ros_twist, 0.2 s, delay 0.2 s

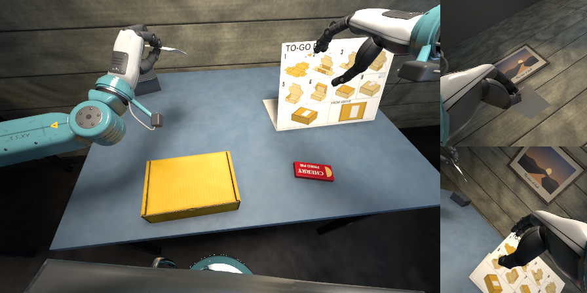R 523 -199 1131, 40 19 -90, 82 37 44, 65, tips 15 7 124, 21 87 125, 4 87 126. L 567 184 1131, 94 -17 -31, -30 6 -95, 0, tips 15 -42 123, 21 -52 124, 4 -53 125. Base. Head 4 54. Camera 154 5 1324, 59 4 -81, 7 -100 0

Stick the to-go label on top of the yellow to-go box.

right_twist: {linear: {x: 0.000, y: 0.000, z: 0.000}, angular: {x: 0.00, y: 0.00, z: 0.00}}
right_gripper: {position: 0.065}
right_thumb: {thumb_x: 0.000, thumb_y: 0.000, thumb_z: 0.000}
right_index: {index_x: 0.000, index_y: 0.000, index_z: 0.000}
right_middle: {middle_x: 0.000, middle_y: 0.000, middle_z: 0.000}
left_twist: {linear: {x: -0.002, y: 0.001, z: -0.001}, angular: {x: 0.00, y: 0.00, z: 0.00}}
left_gripper: {position: 0.000}
left_thumb: {thumb_x: 0.000, thumb_y: 0.000, thumb_z: 0.000}
left_index: {index_x: 0.000, index_y: 0.000, index_z: 0.000}
left_middle: {middle_x: 0.000, middle_y: 0.000, middle_z: 0.000}
cmd_vel: {linear: {x: -0.269, y: -0.011}, angular: {z: 0.33}}
head: {pan: 0.00, tilt: 0.00}
